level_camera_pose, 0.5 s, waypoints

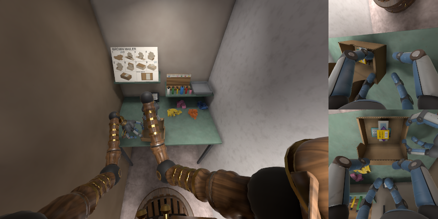R -97 707 595, 2 94 35, -67 -25 70, 66, tips 0 -64 179, 48 0 179, -2 21 176, -19 2 176. L -237 907 533, 53 85 -1, -64 39 -66, 80, tips 0 50 179, 50 0 179, 0 -50 179, -50 0 179. Base. Head -8 47. Camera 974, 0 74 67, 100 0 0
R476677399502594535433475570066t500500500i500500500m500500500r500500500 L441727383553585499436539434080t500500500i500500500m500500500r500500500 B500500500 E500500

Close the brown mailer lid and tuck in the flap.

R476688400501597524433483572065t500501500i511500500 L441729383551586499435538434079i495508500m499501501
